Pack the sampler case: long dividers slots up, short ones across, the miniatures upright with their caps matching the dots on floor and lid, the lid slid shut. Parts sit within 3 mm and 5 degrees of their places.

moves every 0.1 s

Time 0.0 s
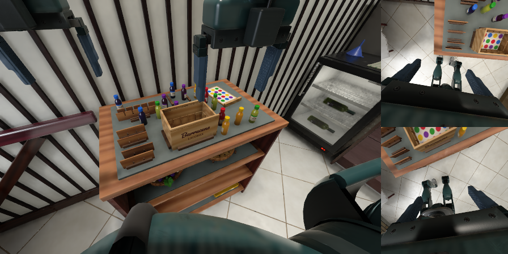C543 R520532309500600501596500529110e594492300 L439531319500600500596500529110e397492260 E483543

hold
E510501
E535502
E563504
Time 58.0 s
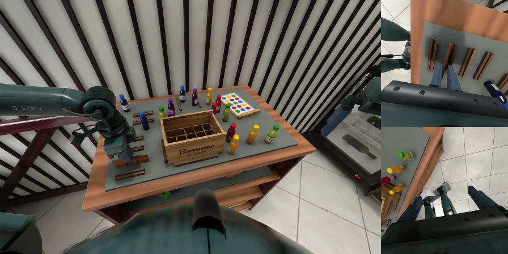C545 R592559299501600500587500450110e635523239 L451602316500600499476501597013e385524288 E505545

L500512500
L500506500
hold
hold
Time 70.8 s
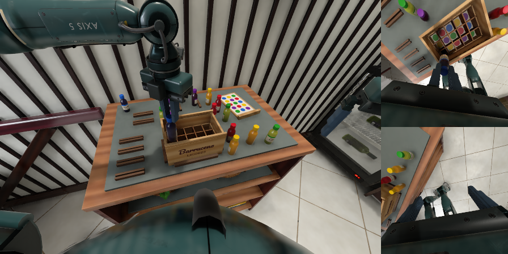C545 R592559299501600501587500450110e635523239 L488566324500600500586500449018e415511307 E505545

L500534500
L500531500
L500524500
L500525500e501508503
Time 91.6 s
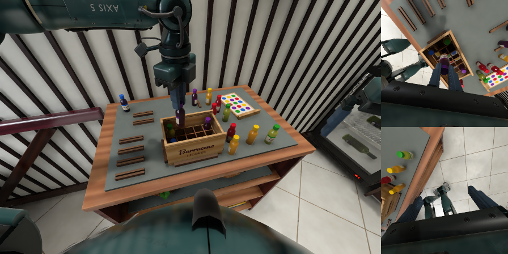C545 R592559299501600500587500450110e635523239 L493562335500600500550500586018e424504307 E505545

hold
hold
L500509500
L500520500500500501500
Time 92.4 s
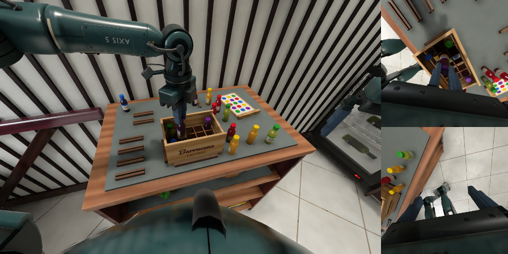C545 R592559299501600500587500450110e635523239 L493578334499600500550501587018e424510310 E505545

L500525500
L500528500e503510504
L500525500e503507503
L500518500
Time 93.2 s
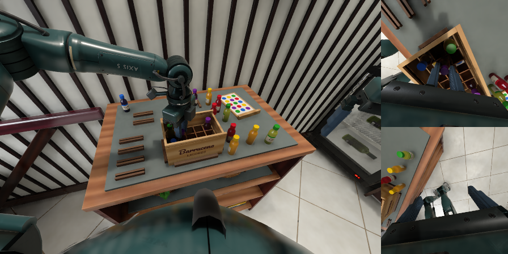C545 R592559299501600501587500450110e635523239 L493592334499600500550501587024e425516312 E505545

hold
hold
hold
L500488500
L498477502
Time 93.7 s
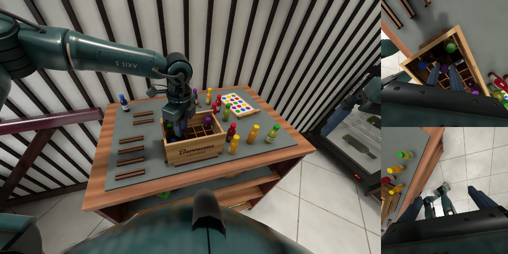C545 R592559299501600500587500450110e635523239 L493588334499600500550500587024e425515312 E505545

L487473510501501501500
L474475520501503502500
L464484529501504502500
L459494533501505502516
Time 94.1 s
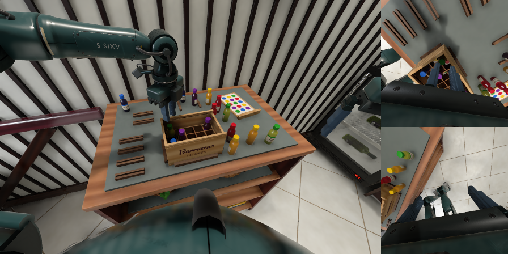C545 R592559299501600501587500450110e635523239 L481580344497600501554500584024e419512309 E505545

L457500535501505503500
L456500535502505503500e486503495
L457500535502505503500
L457499535502504503500
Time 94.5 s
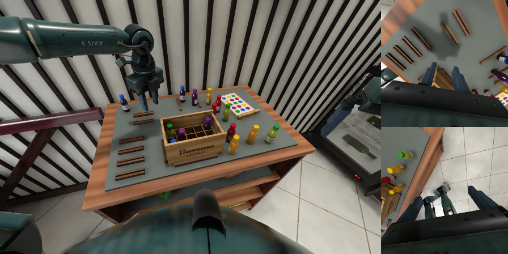C545 R592559299501600501587500450110e635523240 L462580360493600504560501580040e412514307 E505545

L457500535502504502500
L457500535503505502500
L457500534503505503500
L458500534502505503500
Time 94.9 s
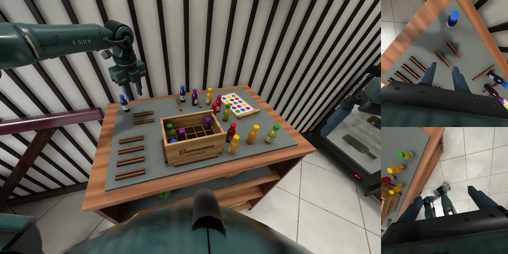C545 R592559299501600501587500450110e635523239 L443580375490599508565501576040e410518307 E505545

L459500533502505502500
L462500532502504502500
L467501528502504502500
L472503524502504502500
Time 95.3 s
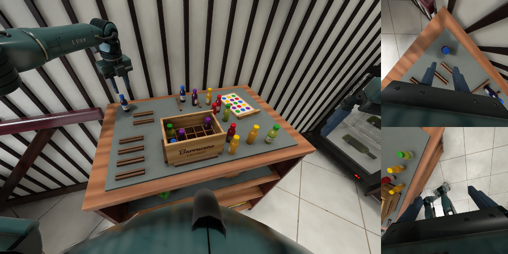C545 R592559299501600501587500450110e635523239 L427580388489599510570501572040e413522310 E505545

L478506519
L484509514502501501500
L492510507
L498509502
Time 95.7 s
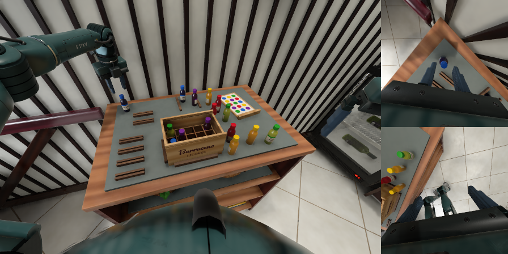C545 R592559299501600500587500450110e635523239 L422584393488599512571500570040e417526312 E505545

L500505501
hold
hold
hold
L500509500500501500489
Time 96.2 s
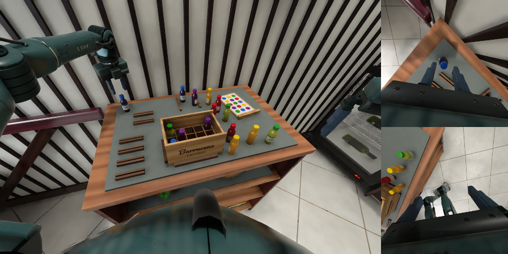C545 R592559299501600500587500450110e635523239 L422585393488598512571500570040e417527312 E505545

L500518500
L500521500500501500500
L500516500
L500510500
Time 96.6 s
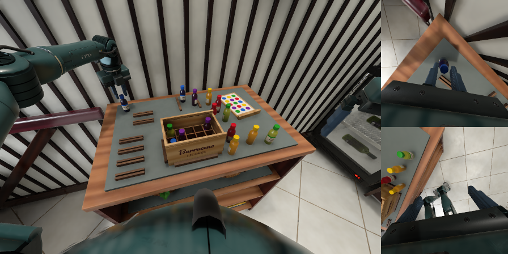C545 R592559299501600500587500450110e635523239 L422592393488598512572500569029e417530312 E505545

hold
hold
L500499500500500500471
hold
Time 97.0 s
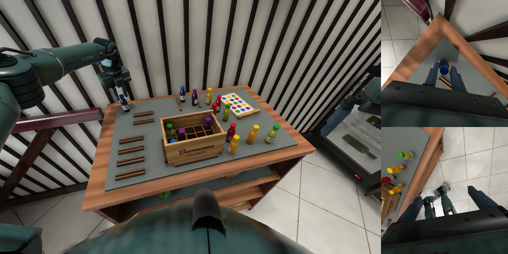C545 R592559299501600500587500450110e635523239 L422593393488598513572500569025e417531312 E505545

hold
hold
L500498500
L501488499
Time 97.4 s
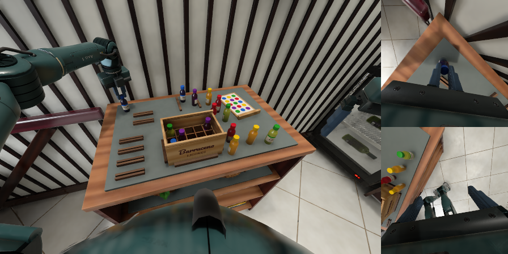C545 R592559299501600500587500450110e635523239 L422593393488598512572500569018e417531312 E505545

L503476498500499500500
L509464495500497500500
L517457491500495500500e501473497
L528458485500492500500
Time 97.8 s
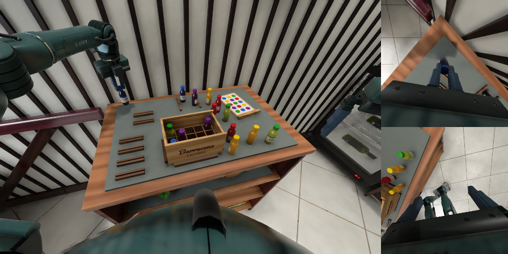C545 R592559299501600500587500450110e635523239 L424581391487598512570500572018e416522311 E505545

L536465481499489500500
L541474478499487500500
L544480477500486500500
L546485476500485500500
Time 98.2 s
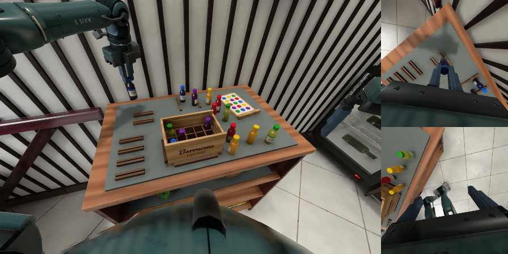C545 R592559299501600500587500450110e635523239 L443566382485598510554500584018e418513309 E505545

L548488476500485499500
L548492475500485499500
L548494475500485500500
L548496475499485500500e524489502
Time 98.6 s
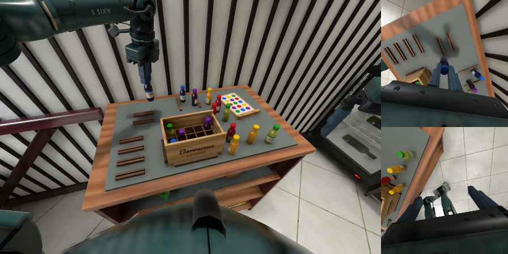C545 R592559299501600500587500450110e635523239 L464562371483598507534500594018e425508310 E505545

L549498475499485500500
L549499475500485500500
L549500474500485499500
L548500475500485499500
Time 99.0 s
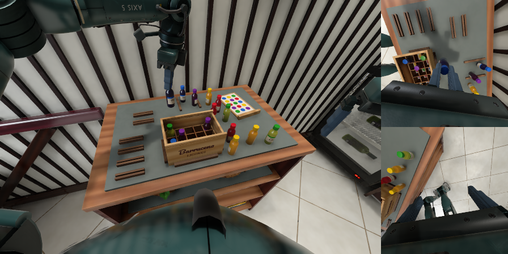C545 R592559299501600500587500450110e635523239 L482562361482598503515500599018e437505311 E505545

L548500475500485500500
L547500476500485500500
L543500477500486500500
L538500480500488499500
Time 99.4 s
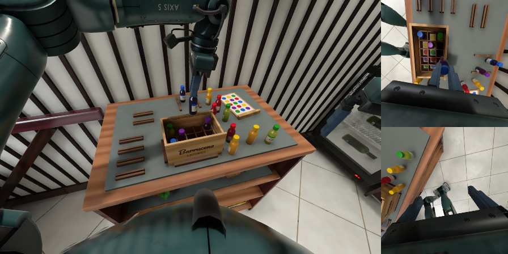C545 R592559299501600500587500450110e634523239 L505561349482598498490500599018e451505311 E505545

L533500483500490499500e526497495
L527500486500492500500
L521500489500493500500
L514502493500495500500
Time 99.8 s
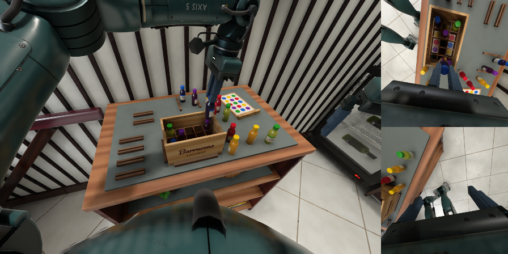C545 R592559299501600500587500450110e634523240 L517561343482598496477500597018e461504309 E505545

L508504496
hold
hold
hold
hold
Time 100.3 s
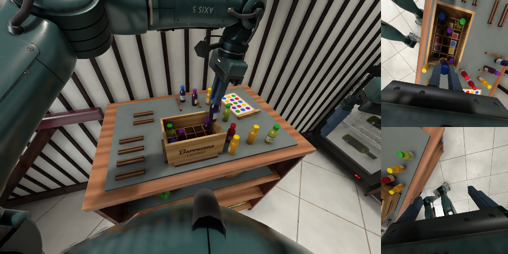C545 R592559299501600500587500450110e635523239 L519562341482598496475500597018e463505309 E505545

L500509500500500499500
L499520500
L499530500
L500535500
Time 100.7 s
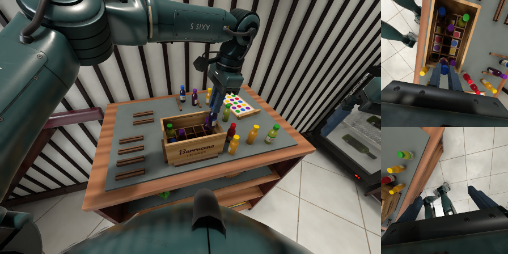C545 R592559299501600500587500450110e635523239 L519570341483599496475500597018e462508310 E505545

L500531500500501500500
L500525500
L500525500
L500528500
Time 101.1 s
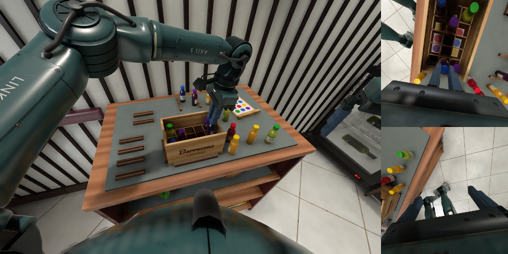C545 R592559299501600501587500450110e635523239 L519584341483599496476500597018e462514312 E505545

L500524501
L500518500
L500510500
L500504500500500500510
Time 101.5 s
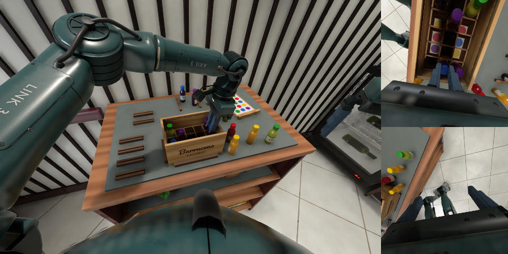C545 R592559299501600500587500450110e635523239 L519591341483599496476500597018e462518313 E505545

L500501500500500500506
hold
hold
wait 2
R498500507500503500460e498493505 L500488500
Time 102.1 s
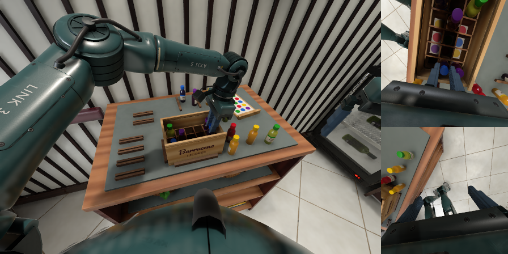C545 R592559299501600500587500450110e635523239 L519591341483598496476500597024e462518314 E505545

R495500516500508500460e495485512 L499475500
R492500525500513500460 L494461499500502499500
R490500531500517500460 L488454497500505499500
R489500534500518500460 L477456493500510499500
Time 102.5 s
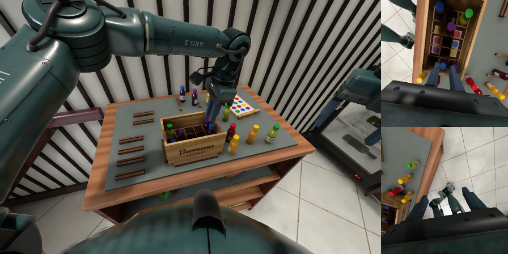C545 R589559307501600500578500438083e631515248 L518579341484599496478500598024e458510312 E505545

R490500535500518500461 L466464490500515499516e460473493
R489501535501519500500 L460473489500518498500
R489502535501519500500 L458481488500519498500
R490505535500518500500 L458488488500519498500
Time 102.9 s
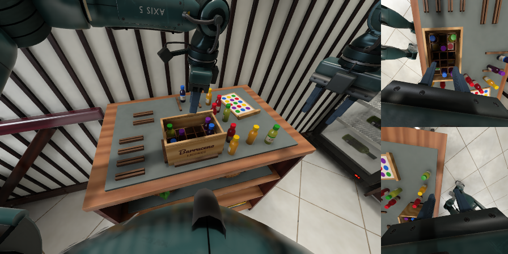C545 R584559324500600500555500416043e625509261 L501563336487599501505500600040e438501309 E505545

R490510534500518500500e481492528 L458491489499519498500
R490519531501517500500e483496525 L458494488499519498500
R491526528501515500500 L458495488499518499500
R494532520501510500500 L458497488499518499500
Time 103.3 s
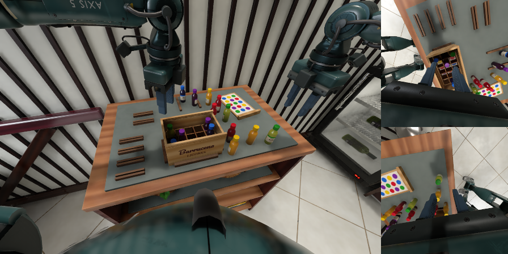C545 R580567338500600500532500405040e617508273 L482560331491600504533499595040e417501303 E505545

R497533512501506500500 L458498488499519498500
R499528506500503500500 L458499487498519498500e458510477
R500522502 L459500487498518499500
R500517500 L459500488498518499500
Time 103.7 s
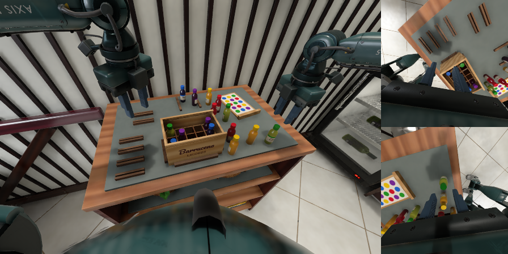C545 R579579342500600500526500403040e615513277 L464560325495600504558500582040e398506294 E505545

R500512500501500500500 L458500488498519499500
L458500487498519499500
R500501500 L458500487499519499500
L458500488499519499500e472519467
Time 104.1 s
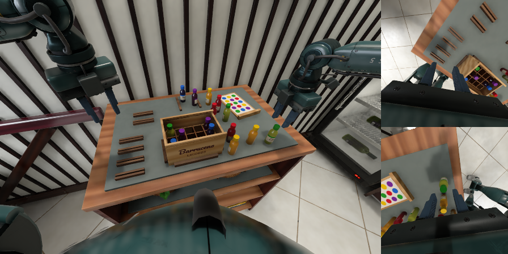C545 R579582342500600500526500403040e616514277 L446559320498600503579499562040e382515281 E505545

L459501487498518499500e476519467
L462501488497517500500e481518471
L466500490498515500500e486516475
L476499493499511500500
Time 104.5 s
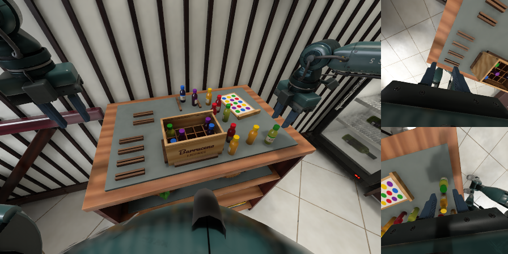C545 R579582342500600501526500403040e616514277 L429560315501600500592499540040e373523267 E505545

L485500495499507500500
L493500498
hold
L500500500500500501500
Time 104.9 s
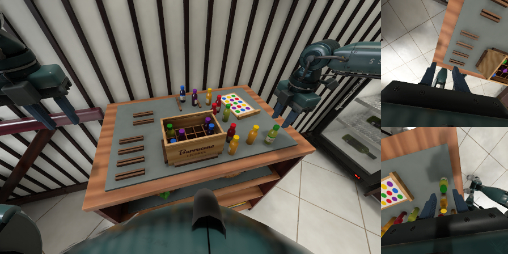C545 R579583342500600501526500403040e616514277 L425560313501600499594499534040e372525264 E505545

hold
R500501500500500500489
R500509501
R500517501
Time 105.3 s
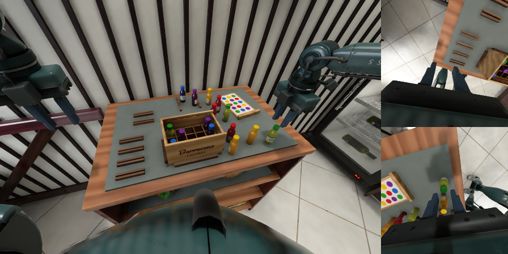C545 R579584342500600501526501403029e616515278 L425560313500600500594500534040e372525265 E505545

R500519501
R500516501
R500510500
hold
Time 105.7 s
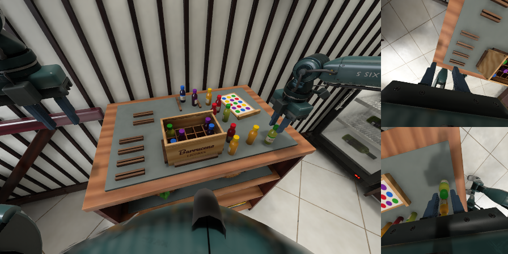C545 R579591342500600500526500403029e616517279 L425560313500600499594500534040e372525265 E505545

hold
R500500500500500500471
hold
hold
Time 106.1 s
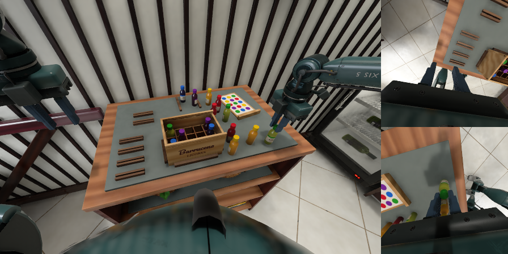C545 R579591342500600501526500403019e616518279 L425560313500600499594500534040e372525265 E505545

hold
R500498500
R500489500e499493498
R499477500e498488497
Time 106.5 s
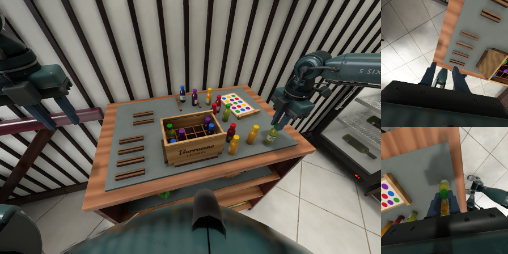C545 R579587342500600501526500403018e615516279 L425560313500600499594500534040e372525265 E505545

R495464499500502500500e497484496
R491455499500504500500
R483453498500507500500
R474456496500510500500
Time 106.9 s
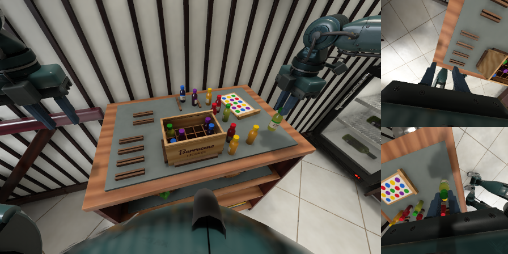C545 R573569342500600501518501402018e613509277 L425560313500600499594500534040e372525265 E505545

R465465495499514500500
R458474494499516500500e478479508
R455483494500517500500
R455490493500518500500
